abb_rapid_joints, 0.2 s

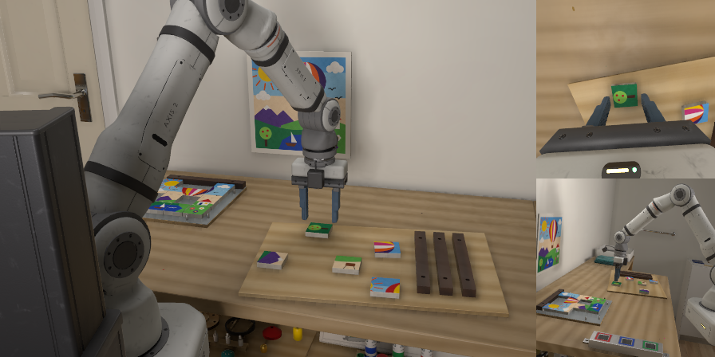R joints 36 33 103 0 44 -23, 494 -313 50, 0 0 -100, -23 -97 0, 55. Torso joints 428. Base. Camera -669 -313 561, 94 9 -34, 8 -100 -4
MoveAbsJ [35.8,33.1,102.6,0.2,44.3,-22.8], vmax, fine, tool0;
g_MoveTo 55.0;
Set_torso [427.8];
Set_base [0.0,0.0,0.0];

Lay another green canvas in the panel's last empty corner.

MoveAbsJ [35.7,33.5,102.7,0.1,43.8,-22.5], vmax, fine, tool0;
